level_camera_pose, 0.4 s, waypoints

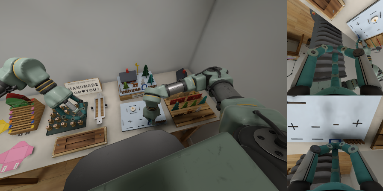R 46 615 286, 3 100 -3, 95 -3 -31, 0, tips 0 -7 145, 5 3 145, -9 5 146. L -276 427 220, 49 83 -28, 12 25 96, 14, tips 0 15 147, 13 -7 146, -13 -7 147. Base. Head -20 52. Camera 671, 0 79 61, 100 0 0
R512654321503600497595497469000t500500500i500500500m500500500 L431607305549583472512525596014t500500500i500500500m500500500 B500500500 E500500

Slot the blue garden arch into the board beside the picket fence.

R512654321503600497595497469029t500485502i513508502m490506501 L431607305548583472512525596014t500501500
